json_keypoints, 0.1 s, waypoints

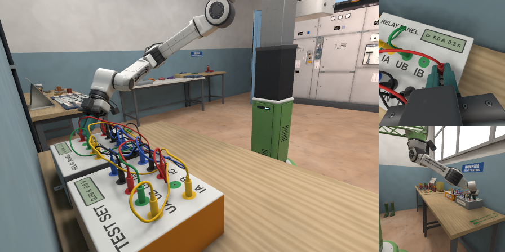R 953 -13 119, 55 38 -74, 58 -81 2, 12. Base. Camera 1010 742 335, -52 -80 -31, -83 56 -6
{"arm": {"points": [886.6, -59.4, 207.6, 943.8, -0.6, 118.6, 962.2, -26.2, 119.1]}, "base": [0.0, 0.0, 0.000]}

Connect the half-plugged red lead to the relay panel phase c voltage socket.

{"arm": {"points": [886.4, -59.3, 208.6, 940.1, 3.4, 119.0, 964.4, -30.2, 119.7]}, "base": [0.2, 0.2, 0.000]}
